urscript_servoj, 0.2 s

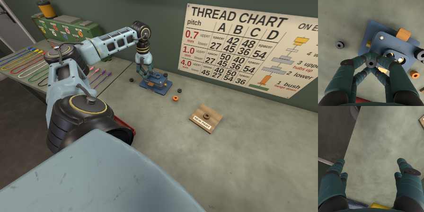R joints 168 50 -147 116 -47 87 172, 376 -250 269, -1 0 -100, 66 75 -1, 112, tips 19 -66 131, 19 66 131, -19 66 131, -19 -66 131. L joints 50 83 -47 89 -94 93 -47, 430 515 85, 0 0 -100, 63 -78 0, 0, tips 19 6 130, 19 -5 131, -19 -5 131, -19 6 132. Torso joints 683. Base. Head 47 52. Camera 104 55 515, 42 44 -79, 73 -68 0
servoj([2.9317, 0.8672, -2.5588, 2.0242, -0.8190, 1.5125, 3.0008]) # right
rq_move(0) # right
set_thumb([0.019, -0.066, 0.131]) # right
set_index([0.019, 0.066, 0.131]) # right
set_middle([-0.019, 0.066, 0.131]) # right
set_ring([-0.019, -0.066, 0.131]) # right
servoj([0.8738, 1.4517, -0.8195, 1.5469, -1.6471, 1.6263, -0.8251]) # left
rq_move(255) # left
set_thumb([0.019, 0.006, 0.130]) # left
set_index([0.019, -0.005, 0.131]) # left
set_middle([-0.019, -0.005, 0.131]) # left
set_ring([-0.019, 0.006, 0.132]) # left
set_torso([0.683])
set_base([0.000, 0.000, 0.0000])
set_head([0.8165, 0.9163])

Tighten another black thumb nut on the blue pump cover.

servoj([0.8723, 1.4481, -0.8147, 1.5458, -1.6509, 1.6314, -1.5394]) # left
rq_move(254) # left
set_thumb([0.019, -0.004, 0.126]) # left
set_index([0.019, 0.012, 0.122]) # left
set_middle([-0.019, 0.012, 0.122]) # left
set_ring([-0.019, -0.012, 0.122]) # left
set_base([0.000, 0.000, 0.0003])
